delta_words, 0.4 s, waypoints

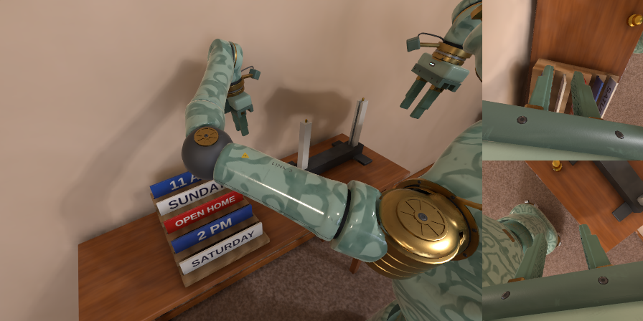R 406 323 583, -32 95 0, 3 1 100, 43. L -29 381 641, 12 99 6, 47 0 -88, 25. Base. Camera 638, -5 61 79, 100 8 0

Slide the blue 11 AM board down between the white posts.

R right 0 tipaway 0 L left 134 down 38 near 42 tipaway 4 tipright 8 close 3 B500500500
